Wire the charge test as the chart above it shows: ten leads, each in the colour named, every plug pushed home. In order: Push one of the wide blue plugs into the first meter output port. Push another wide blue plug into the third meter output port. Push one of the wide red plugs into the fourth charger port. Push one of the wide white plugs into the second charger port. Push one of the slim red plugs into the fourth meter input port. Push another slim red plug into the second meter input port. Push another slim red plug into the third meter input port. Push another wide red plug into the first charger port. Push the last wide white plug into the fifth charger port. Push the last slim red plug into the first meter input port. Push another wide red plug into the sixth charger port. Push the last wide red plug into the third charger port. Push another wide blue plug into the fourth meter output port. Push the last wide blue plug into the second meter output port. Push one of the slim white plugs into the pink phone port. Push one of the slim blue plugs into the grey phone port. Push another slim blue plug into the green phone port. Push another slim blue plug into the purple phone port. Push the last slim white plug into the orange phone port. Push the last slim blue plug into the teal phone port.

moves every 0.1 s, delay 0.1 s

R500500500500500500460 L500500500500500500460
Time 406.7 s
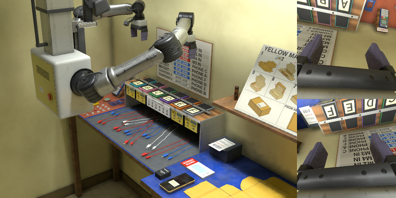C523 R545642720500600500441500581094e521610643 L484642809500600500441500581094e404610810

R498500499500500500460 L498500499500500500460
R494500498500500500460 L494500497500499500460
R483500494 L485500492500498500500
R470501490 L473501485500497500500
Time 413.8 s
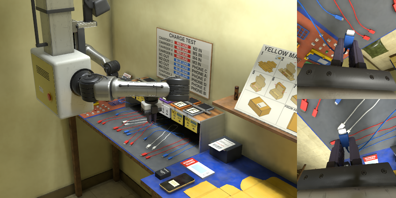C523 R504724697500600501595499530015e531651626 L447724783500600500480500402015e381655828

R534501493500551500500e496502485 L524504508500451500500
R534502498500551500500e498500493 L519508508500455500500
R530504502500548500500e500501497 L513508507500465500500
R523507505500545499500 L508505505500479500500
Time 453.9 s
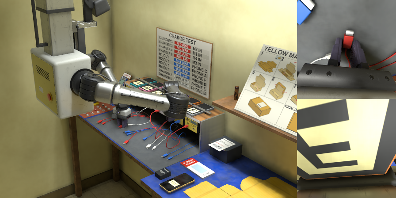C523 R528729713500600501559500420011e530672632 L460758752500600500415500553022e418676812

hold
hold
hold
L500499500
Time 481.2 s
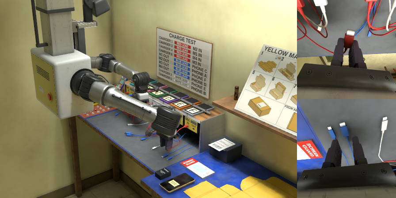C523 R521746670500600500435500576027e518671594 L490726737499600499544500410015e435676798

L509504506500487499500
hold
L500501501
hold
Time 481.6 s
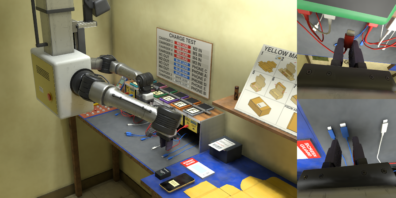C523 R521747670500600500434500575027e518671594 L494727739500600499560499420015e436678797

hold
hold
hold
hold
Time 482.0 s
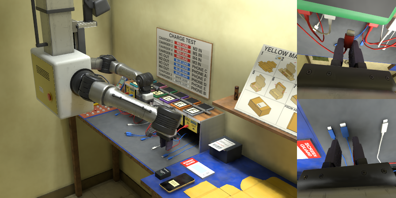C523 R521746670500600500434500575027e518671594 L494727739500600499559499419015e436678797

hold
hold
hold
hold
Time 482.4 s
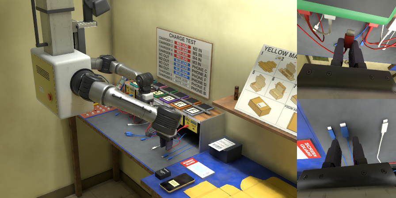C523 R521746670500600500434500575027e518671594 L494727739500600499559499419015e436678797

hold
hold
hold
hold
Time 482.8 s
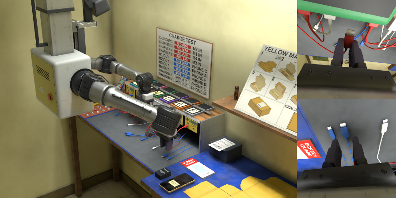C523 R521746670500600500434500575027e518671594 L494727739500600499559499419015e436678797

hold
R501502501500499500500 L503501502
R502505502500498500500 L507503505
R504512502501497500500 L510503507
R504518503501496500500 L512503509501500501500
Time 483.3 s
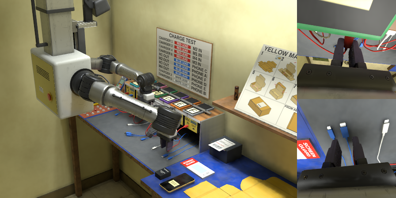C523 R522748671500600500432500574027e518672595 L496728741500600499559499419015e436678797

R503520502500497500500 L512502508
R501519501 L510501507
R500514500 L507500506
R499507500 L505500504
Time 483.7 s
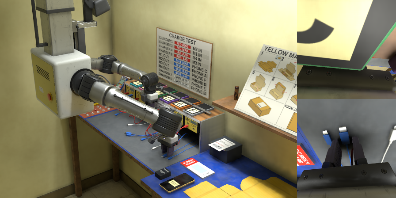C523 R523757671500600500430500571027e519675597 L500729744499600500559501419015e437677795

R500503500 L505500504
L506500504
L508499505500500499500
L510498507
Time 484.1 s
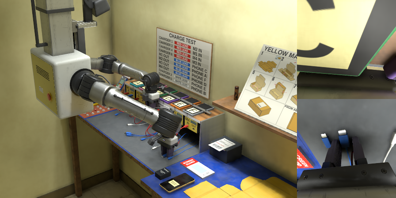C523 R523758671500600500430500571027e519676598 L502729745498600500559501419015e438677795

L510498507
L509498506
R502499501
L506498504
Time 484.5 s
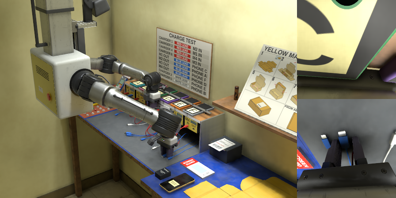C523 R522758671500600500430500571027e519676598 L503729746498600499559500419015e438677794

L504499502
L502499501
L501500501
hold
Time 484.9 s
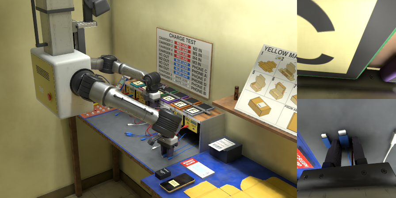C523 R523758671500600500430500571027e519676598 L503729746499600500559500420015e438677795

hold
R500500500500500500473 L501499500500500500512
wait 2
R501500501
hold
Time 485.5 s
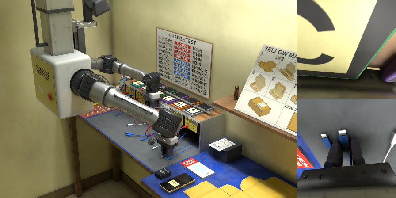C523 R523758671500600500430500571015e519676598 L503729746499600500559500420023e438677795

hold
R499498499 L500497500
R497495497 L500492500
R496486497500502500500 L498484499
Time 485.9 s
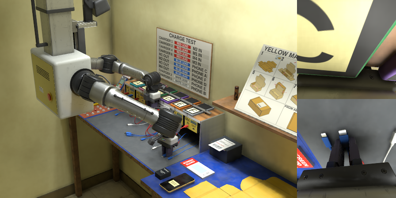C523 R523757671500600500430500571015e519676598 L503728746499600500559500420027e438677795

R497474498500506500500 L495475497
R499464498500517500500 L489476492500507500500
R502459498500531500500 L479487485500519500500
R502458497500543500500 L469496479500532500500
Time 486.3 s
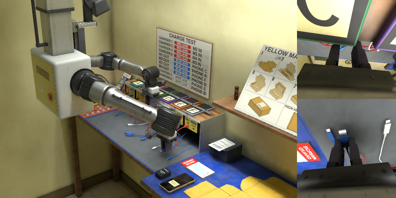C523 R522747670500600500440500580015e517672594 L501719744500600500556500417027e438672796

R502458497500550500500 L464500476500544500500
R503462496500553501500e496487491 L463500474500552500500
R504470495500554501500e497487494 L463500474500556500500
R503482495500553500500 L466500477500556501500
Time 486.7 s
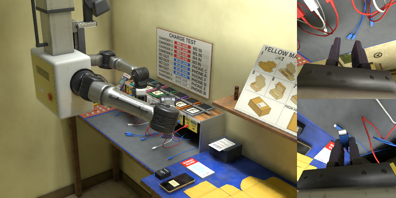C523 R523729669500600500508500600015e515666589 L486718734500600500497500400027e436671799

R503492496500554500500 L472500482500557501500
R505499497500554500500 L482501489500556500500
R509500500500554500500 L491500495500556500500
R514500504500553500500 L497500499500556501500
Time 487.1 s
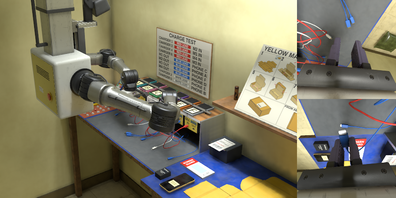C523 R525724667500600500578500563015e514664587 L474718726501600500422501437027e437669798

R519500507500553500500 L499500501500556500500
R522501510500554500500e508502512 L500501502500556500500
R523502512500554500500e510501516 L499505501500557500500
R522504512500551499500 L500513501500557500500
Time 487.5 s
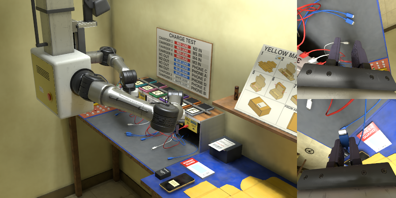C523 R532724670500600500599500486015e517666590 L473719726500600500402500517027e437665799

R519507511500547499500 L500524501500556500500
R513508508500537500500 L499535501500556500500e501509497
R507505504500523500500 L498542501500556500500e501511497
R503503502500511500500 L499542500500554500500
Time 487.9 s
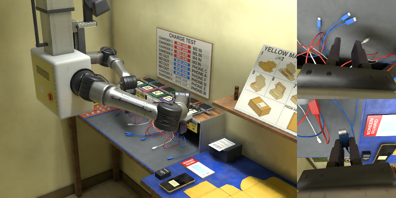C523 R540727674500600500567500426015e520668596 L473729726500600500449500586027e437667798

L500538500500550500500
L500528500500539500500
R500500500500500500500 L500516500500524500500
L500506500500511499500
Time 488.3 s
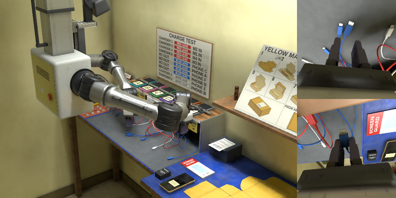C523 R541727675500600500560500420015e520668597 L473745727500600500519500598027e439672796

hold
L500500500500501500500
L500500500
hold
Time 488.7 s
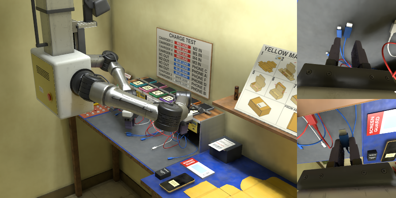C523 R541727675500600500560500420015e520668597 L473747727500600500529500596027e439673795

R501500501 L497501501500500500495
R505501503 L491503504500501500500
R509503506 L483508507500502500500
R511503509 L476514510500503500500
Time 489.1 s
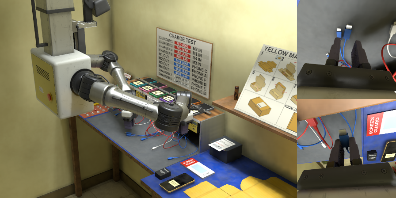C523 R542728675500600500560500420015e520669598 L471747727500600500530500595027e438673796

R511503509 L477518509500503500500
R510502508 L487520505
R509500506 L496517501
R508499504 L500509499
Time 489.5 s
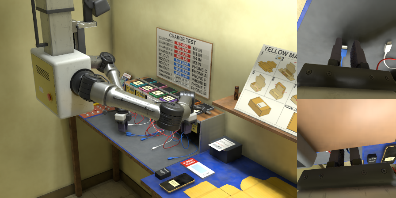C523 R547729679500600500560500420015e522670602 L462755731500600500533500594022e433677800

R506500504 L502504499
R505501504 L504502499
R505500504 L507500498
R508499506 L511499496
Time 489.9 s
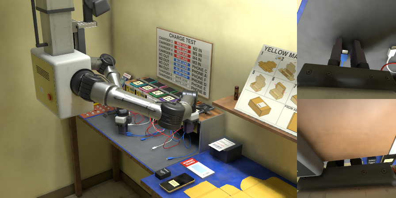C523 R549729681500600500560500420015e523670605 L464758730500600500533500594022e434679799

R509498507 L515499496
R509498506 L516499497
R507498505 L516499497
R505498504 L515500496
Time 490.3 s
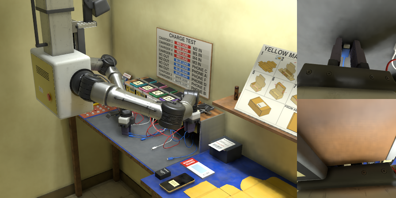C523 R551729682499600499560500420015e524671607 L468757728500600500533500594022e436679796

R504499503 L514500497
R501500501 L511499498
R500500500 L507500500
L503501500
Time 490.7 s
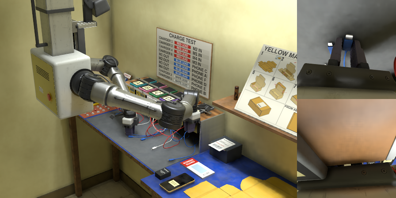C523 R551729682499600499560500420015e524671606 L474758726500600500533500594022e439679793

L501502500
L500501500
hold
hold
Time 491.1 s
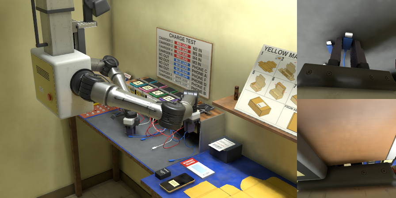C523 R551729682500600500560500420015e524671606 L474758726500600500533500594022e439679793

hold
hold
R500500500500500500510 L500500500500500500505
R500500500500500500508
hold
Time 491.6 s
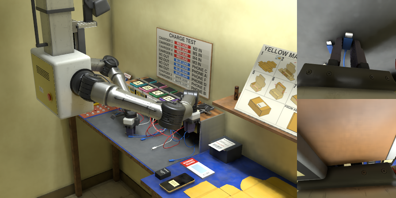C523 R551729682500600500559500420015e524671606 L474758726500600500533500594022e439679793

hold
hold
hold
R500497500 L500497500
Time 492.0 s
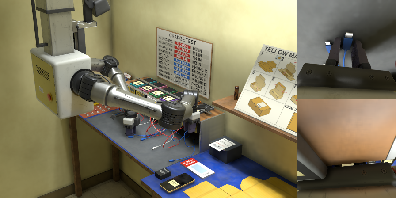C523 R551729682500600500560500420023e524671606 L474758726500600500533500594027e439679793

R500491500 L500491500
R499483499 L500483500
R496475497500499500500 L498473499
R488477493500493500500 L496474500
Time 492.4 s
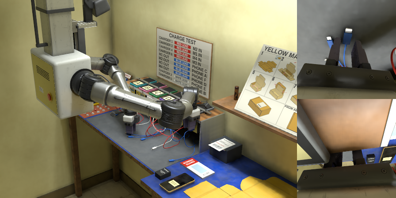C523 R550723682500600500560500420023e524669605 L474752726500600500533500594027e439677793

R476487488500482500500 L496485503
R466496485500468500500 L496495503
R459500486500456500500e490492479 L497500501
R455500488500448500500
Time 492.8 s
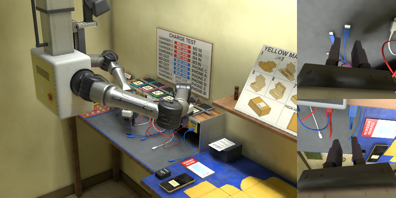C523 R539718676501600500584500446023e521666598 L472747727500600500533500594027e439672796

R455500490500445501500
R460501495499444501500
R469501502499444500500
R477501509500444500500
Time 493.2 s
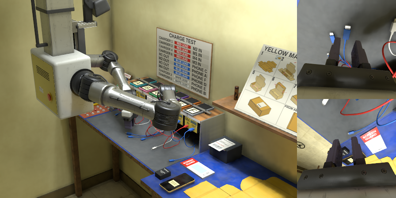C523 R521718673501600500597499526023e518664592 L472747727500600500533500594027e439672796

R484502514500445501500e508501514
R488508516500445501500e509504517
R489516517500444500500e509508519
R488525516500444500500e508511520
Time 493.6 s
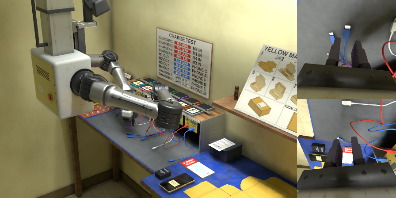C523 R514721679500600500545500590023e520666597 L473747727500600500533500594027e439672796

R488531516500445500500e508512520
R489534514500446500500
R491534512500448500500
R493532510500456500500
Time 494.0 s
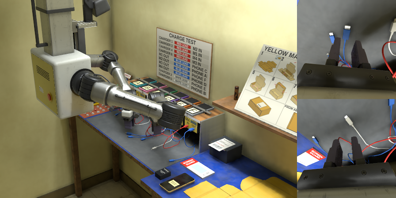C523 R509735685500600500464500593023e524671606 L472747727500600500533500594027e439672796

R496529506500469500500
R498521503500483500500
R499512500
R500505500500499500500
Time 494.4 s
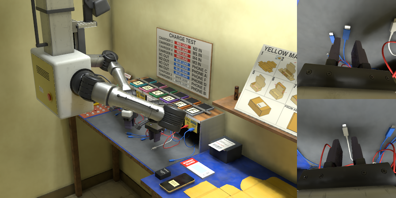C523 R507746688500600500430500571023e524677611 L472747727500600500533500594027e439672796

hold
hold
hold
R501501500 L502502499
R502505501 L504505498
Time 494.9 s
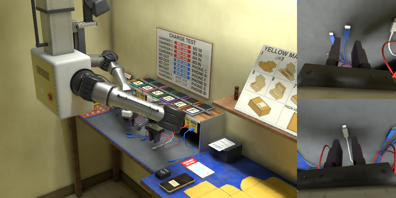C523 R507746688500600500430500571023e524677611 L472747727500600500533500594027e439672796

R503512502500501500500 L506512497500499500500
R503518502 L507518497500498500500
R502521501 L504520498
R500519501 L501519499
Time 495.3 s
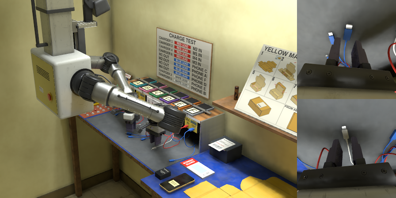C523 R508753688500600500431500572023e524681613 L475753726500600500532500595027e440677793

R500514500 L500514500
R500507500 L500508500
hold
hold
